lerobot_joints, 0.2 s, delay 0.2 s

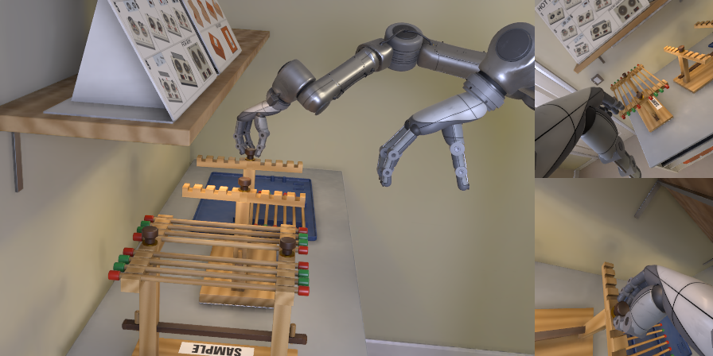R joints 96 41 -104 75 69 -66 95, 839 -199 307, 0 -1 -100, 86 -52 0, 25, tips 15 30 134, 25 71 135, 6 71 136, -11 65 131. L joints 22 86 8 131 80 -89 46, 519 431 461, 0 0 -100, -100 0 0, 104, tips 9 10 133, 25 -112 135, 6 -113 135, -11 -113 131. Torso joints 891. Base. Camera 734 1394 755, 3 -95 -31, -100 -6 6
{"right_j1.pos": 96.1, "right_j2.pos": 40.9, "right_j3.pos": -103.5, "right_j4.pos": 75.4, "right_j5.pos": 69.2, "right_j6.pos": -65.7, "right_j7.pos": 94.9, "right_grip.pos": 24, "right_thumb_x.pos": 15.1, "right_thumb_y.pos": 29.6, "right_thumb_z.pos": 133.9, "right_index_x.pos": 25.0, "right_index_y.pos": 71.4, "right_index_z.pos": 135.3, "right_middle_x.pos": 6.1, "right_middle_y.pos": 71.0, "right_middle_z.pos": 135.6, "right_ring_x.pos": -11.3, "right_ring_y.pos": 64.6, "right_ring_z.pos": 131.4, "left_j1.pos": 22.3, "left_j2.pos": 85.7, "left_j3.pos": 8.0, "left_j4.pos": 130.6, "left_j5.pos": 79.7, "left_j6.pos": -88.7, "left_j7.pos": 45.9, "left_grip.pos": 100, "left_thumb_x.pos": 8.8, "left_thumb_y.pos": 9.9, "left_thumb_z.pos": 133.1, "left_index_x.pos": 24.9, "left_index_y.pos": -112.5, "left_index_z.pos": 134.8, "left_middle_x.pos": 6.5, "left_middle_y.pos": -112.6, "left_middle_z.pos": 135.3, "left_ring_x.pos": -11.4, "left_ring_y.pos": -113.3, "left_ring_z.pos": 131.3, "t1.pos": 891.0, "forward.pos": 0.0, "left.pos": 0.0, "turn_left.pos": 0.0}

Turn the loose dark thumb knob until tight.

{"right_j1.pos": 92.5, "right_j2.pos": 49.1, "right_j3.pos": -98.0, "right_j4.pos": 77.2, "right_j5.pos": 82.4, "right_j6.pos": -40.5, "right_j7.pos": 40.0, "right_grip.pos": 30, "right_thumb_x.pos": 15.2, "right_thumb_y.pos": 26.6, "right_thumb_z.pos": 133.8, "right_index_x.pos": 24.9, "right_index_y.pos": 73.9, "right_index_z.pos": 135.3, "right_middle_x.pos": 6.1, "right_middle_y.pos": 74.4, "right_middle_z.pos": 135.6, "right_ring_x.pos": -11.3, "right_ring_y.pos": 67.8, "right_ring_z.pos": 131.4, "left_j1.pos": 22.2, "left_j2.pos": 85.7, "left_j3.pos": 8.1, "left_j4.pos": 130.3, "left_j5.pos": 79.6, "left_j6.pos": -88.7, "left_j7.pos": 45.6, "left_grip.pos": 100, "left_thumb_x.pos": 8.8, "left_thumb_y.pos": 9.9, "left_thumb_z.pos": 133.1, "left_index_x.pos": 24.9, "left_index_y.pos": -112.5, "left_index_z.pos": 134.8, "left_middle_x.pos": 6.5, "left_middle_y.pos": -112.6, "left_middle_z.pos": 135.3, "left_ring_x.pos": -11.4, "left_ring_y.pos": -113.3, "left_ring_z.pos": 131.3, "t1.pos": 890.7, "forward.pos": 0.1, "left.pos": -0.2, "turn_left.pos": 0.0}
